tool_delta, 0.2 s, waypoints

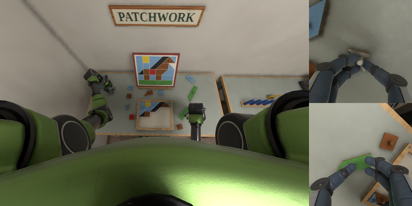R 270 789 204, -10 99 -8, -79 -12 -60, 16, tips 0 -17 145, 12 16 147, -12 15 146. L -410 848 453, -12 99 -1, 99 12 7, 4, tips 0 12 145, 12 -12 147, -12 -6 147. Base. Head -2 69. Camera 1674, 0 93 36, 100 0 0

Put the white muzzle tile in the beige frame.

R500500500500500500501t500500500i500501500m500499499 L500500501500500500496t500495499i500504499m500500499 B500500500
